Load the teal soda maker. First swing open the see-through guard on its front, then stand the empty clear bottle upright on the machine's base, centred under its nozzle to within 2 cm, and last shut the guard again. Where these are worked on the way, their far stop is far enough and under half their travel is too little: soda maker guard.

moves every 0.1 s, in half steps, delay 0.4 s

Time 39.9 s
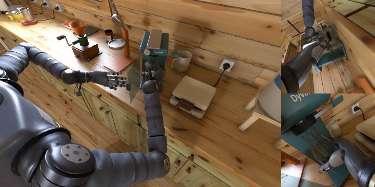C549 R520634407464542583592500540096t515491624i521602625m504603626r488603622l472602603e520644282 L465631394554530579417500556029t556396574i527357597m505346602r483355597l460380588e351602409

R552464433500492500500e548448424 L528498480
R566456437500490500500e550434425 L553498471
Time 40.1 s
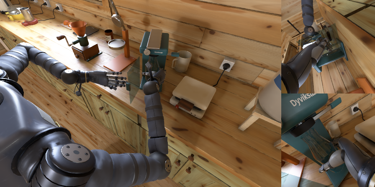C549 R522633403463543583591500541096t515491624i521604625m504603626r488604622l472602603e523643277 L465631394554530579417500556029t556396574i527357597m505346602r483355597l460380588e351602409

R577456441500490500500e545426429 L569500471
R583452443500488500500e538424437 L576500478
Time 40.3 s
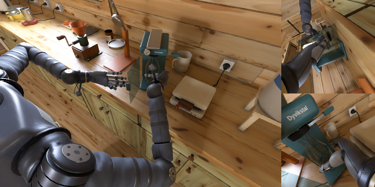C549 R526630396462542582591500542096t515491624i521604625m504603626r488604622l472603603e527640269 L465631393554530579417500556029t556396574i527357597m505346602r483355597l460380588e352603409

R581450444500488500500e530426443 L578500491
R576450448502490501500 L576500506
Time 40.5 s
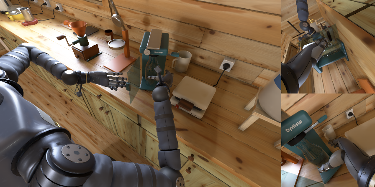C549 R531626389459542581589500545096t515491624i521604625m504603626r488604622l472603603e532633261 L469631391554529579417500556029t556396574i527357597m505346602r483355597l460380588e360604411

R566456453502492501500 L572498520
R548468466500492500500 L570498531
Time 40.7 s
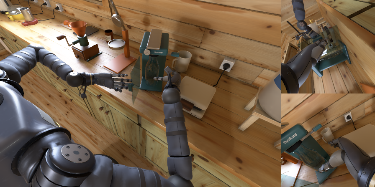C549 R540621383456542579588500548096t515491624i521604625m504603626r488604622l472603603e536625254 L477631388554529579417500556029t556396574i527357597m505346602r483355597l460380588e370606411

R524484484 L565500544e536484498
L553500548
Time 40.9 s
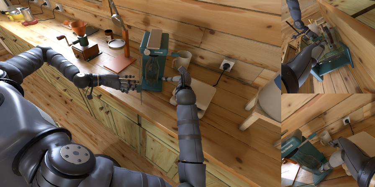C549 R547617378454543578586500551096t515491624i521604625m504603626r488604622l472603603e538621251 L484631387554529579417500556029t556396574i527357597m505346602r483355597l460380588e375606411

L537500543
R497500501 L522500534
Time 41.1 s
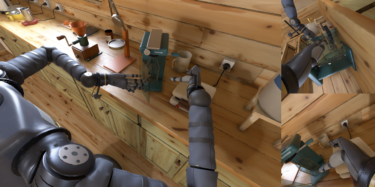C549 R556611372451542576584500554096t515491624i521604625m504603626r488604622l472603603e539615247 L493631390554529579417500556029t556396574i527357597m505346602r483355597l460380588e383606411

L512500526
L509498520
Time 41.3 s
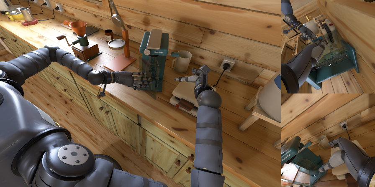C549 R557610370450542575583500556096t515491624i521604625m504603626r488604622l472603603e539614247 L500631395554529579417500556029t556396574i527357597m505346602r483355597l460380588e387603411

L508500519
L505500515
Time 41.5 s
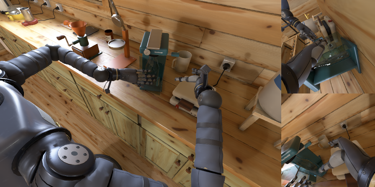C549 R557610371450542575583500556096t515491624i521604625m504603626r488604622l472603603e539614247 L504631400554529579417500556029t556396574i527357597m505346602r483355597l460380588e387603410

hold
hold
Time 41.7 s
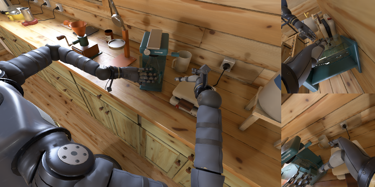C549 R557610371450542575583500556096t515491624i521604625m504603626r488604622l472603603e539614247 L505631402554529579417500556029t556396574i527357597m505346602r483355597l460380588e387603410

Ll499498497
hold
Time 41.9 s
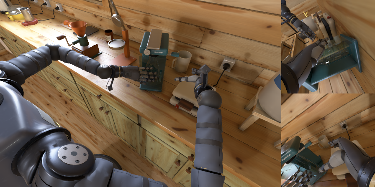C549 R557610371450542575583500556096t515491624i521604625m504603626r488604622l472603603e539614247 L506631404554529579417500556029t556396574i527357597m505346602r483355597l460379588e387603411

L501500503l499498497
Ll499498497
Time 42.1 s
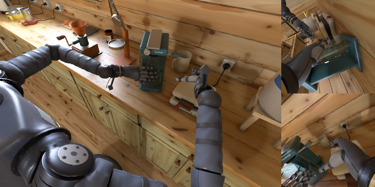C549 R557610371450542575583500556096t515491624i521604625m504603626r488604622l472603603e539614247 L506631404554528579418500557029t556396574i527357597m505346602r483355597l461378587e387603411

Ll499498496
Ll499498496
R501500503 Ll499498496
Ll499498495
Ll499497494
L498500499l498497494
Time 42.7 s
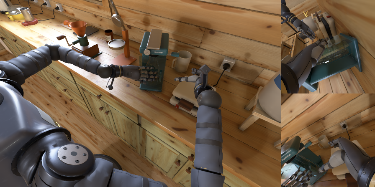C549 R557610371450542575583500556096t515491624i521604625m504603626r488604622l472603603e539614247 L506631404554528579418500557029t556396574i527357597m505346602r483355597l461377586e387603411

L483500485l498496493
L460498469l500499498
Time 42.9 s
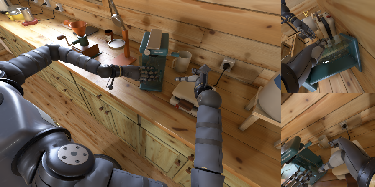C549 R557610371450542575583500556096t515491624i521604625m504603626r488604622l472603603e539615247 L506631405554528579418500557029t556396574i527357597m505346602r483355597l460377585e387603411

L439492466
L423484470l501500500e443486510
L416480477l500499499e435484507
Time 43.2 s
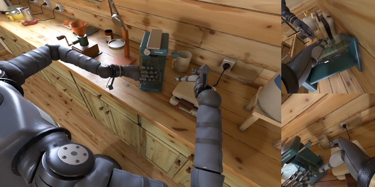C549 R557610371450542575583500556096t515491624i521604625m504603626r488604622l472603603e539615247 L506631404554529579417500556029t556396574i527357597m505346602r483355597l459375583e386603411

L415478482e430484504
L425480485
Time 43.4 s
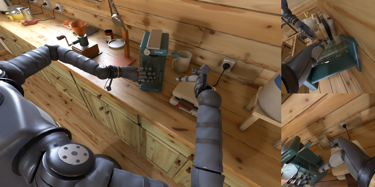C549 R557610371450542575583500556096t515491624i521604625m504603626r488604622l472603603e539615247 L502631402554529579417500556029t556396574i527357597m505346602r483355597l459375582e385603411

L440484487
L465490493
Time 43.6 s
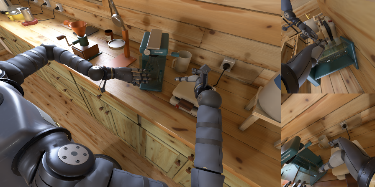C549 R557610371450542575583500556096t515491624i521604625m504603626r488604622l472603603e539615247 L492628397554529579418500557029t556396574i527357597m505346602r483355597l460377585e375602412

L488496497
hold
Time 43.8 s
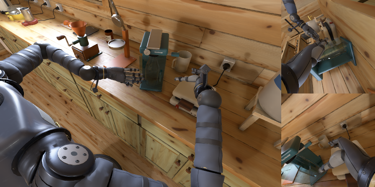C549 R557610371450542575583500556096t515491624i521604625m504603626r488604622l472603603e539615247 L485627396554529579418500557029t556396574i527357597m505346602r483355597l460376584e371601412

hold
hold
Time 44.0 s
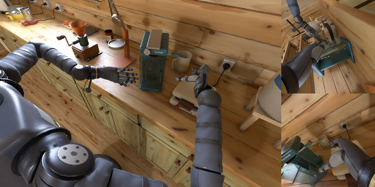C549 R557610371450542575583500556096t515491624i521604625m504603626r488604622l472603603e539615247 L478625394554529579417500557029t556396574i527357597m505346602r483355597l460375583e365600412

R498500499
L497502501
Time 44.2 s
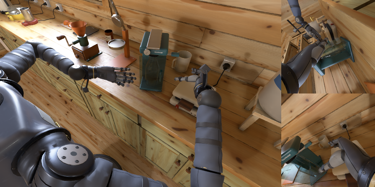C549 R557610371450542575583500556096t515491624i521604625m504603626r488604622l472603603e539615247 L476624394554529579417500556029t556396574i527357597m505346602r483355597l460375583e363599412

hold
hold
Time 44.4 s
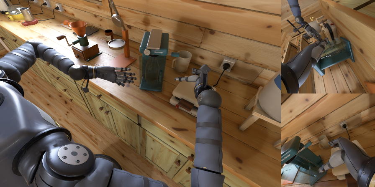C549 R557610371450542575583500556096t515491624i521604625m504603626r488604622l472603603e539615247 L477624394554529579417500556029t556396574i527357597m505346602r483355597l460375583e364599412

hold
hold
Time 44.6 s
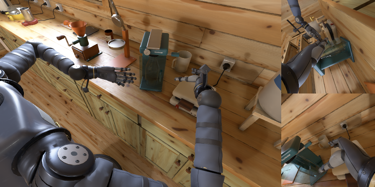C549 R557610371450542575583500556096t515491624i521604625m504603626r488604622l472603603e539615247 L476624394554529579417500556029t556396574i527357597m505346602r483355597l460375583e363599412

hold
hold
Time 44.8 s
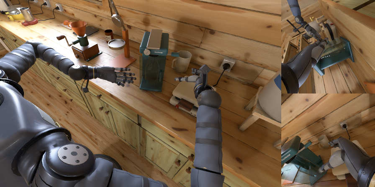C549 R557610371450542575583500556096t515491624i521604625m504603626r488604622l472603603e539615247 L476625394554529579417500556029t556396574i527357597m505346602r483355597l460375583e363600412

hold
hold
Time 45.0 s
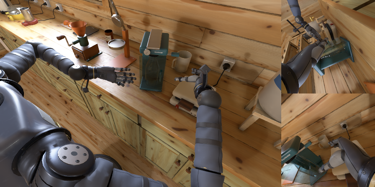C549 R557610371450542575583500556096t515491624i521604625m504603626r488604622l472603603e539615247 L476625394554529579417500556029t556396574i527357597m505346602r483355597l460375583e363600412

hold
hold
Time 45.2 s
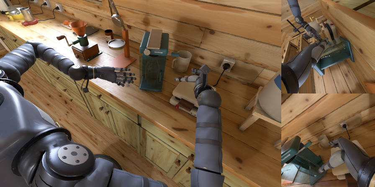C549 R557610371450542575583500556096t515491624i521604625m504603626r488604622l472603603e539615247 L476625394554529579417500556029t556396574i527357597m505346602r483355597l460375583e363600412

hold
hold
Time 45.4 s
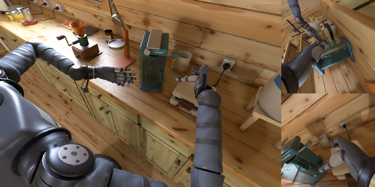C549 R557610371450542575583500556096t515491624i521604625m504603626r488604622l472603603e539615247 L476625394554529579417500556029t556396574i527357597m505346602r483355597l460375583e363600412

done
